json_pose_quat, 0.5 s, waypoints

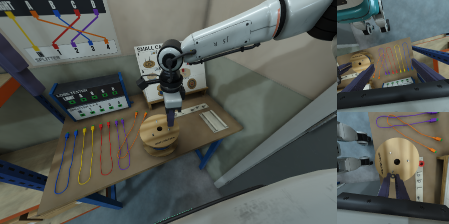R 430 -111 157, 1 0 -100, 99 -15 1, 16. L 380 231 405, 0 0 -100, 0 100 0, 128. Base. Camera 147 -22 519, 67 -19 -72, -28 -96 0
{"right": {"position": [0.430, -0.111, 0.157], "rotation": [0.003, 0.757, 0.653, 0.002], "gripper": 0.016}, "left": {"position": [0.380, 0.231, 0.405], "rotation": [0.000, 0.000, -1.000, 0.000], "gripper": 0.128}, "base": [0.000, 0.000, 0.000]}

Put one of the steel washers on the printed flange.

{"right": {"position": [0.429, -0.109, 0.143], "rotation": [-0.001, 0.757, 0.654, 0.001], "gripper": 0.013}}
